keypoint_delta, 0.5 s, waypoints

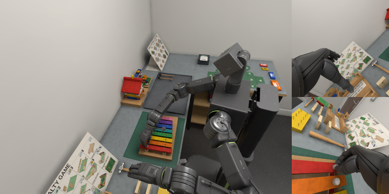R -58 971 651, 0 100 0, -73 0 -68, 2, tips 12 31 105, 20 47 106, 5 45 104, -8 34 55, -18 33 50. L -53 666 308, -31 94 16, 84 35 -43, 81, tips 13 10 103, 18 -89 104, 3 -90 105, -11 -90 102, -24 -88 86. Base. Camera 1845, -4 66 75, 100 7 0

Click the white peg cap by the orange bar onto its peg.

R500493501504500503498500497t500500499i500500500m501503502r500500500l500500500 L499500500 B500500500
